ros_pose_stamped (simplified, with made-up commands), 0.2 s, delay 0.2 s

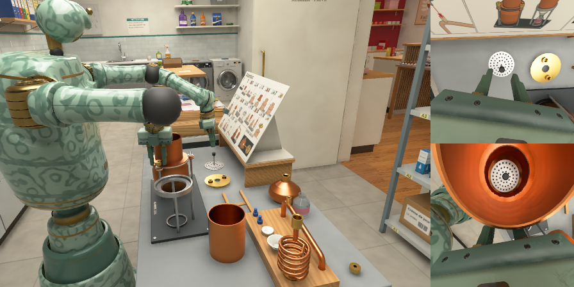R 340 -58 170, 0 0 -100, 98 -20 0, 33. L 592 195 121, 15 -4 -99, -27 -96 0, 40. Base. Camera 355 -977 582, 19 91 -36, 98 -22 -3
right_pose: {position: {x: 0.3396, y: -0.0576, z: 0.1704}, orientation: {x: -0.774, y: -0.633, z: 0.001, w: 0.003}}
right_gripper: {position: 0.0327}
left_pose: {position: {x: 0.5920, y: 0.1947, z: 0.1205}, orientation: {x: 0.988, y: -0.133, z: 0.075, w: 0.009}}
left_gripper: {position: 0.0401}
base: {forward: 0.0000, left: 0.0000, turn_left: 0.000}

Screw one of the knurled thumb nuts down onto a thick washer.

right_pose: {position: {x: 0.3396, y: -0.0577, z: 0.1702}, orientation: {x: -0.732, y: -0.681, z: 0.001, w: 0.003}}
right_gripper: {position: 0.0124}
base: {forward: 0.0000, left: 0.0002, turn_left: 0.000}
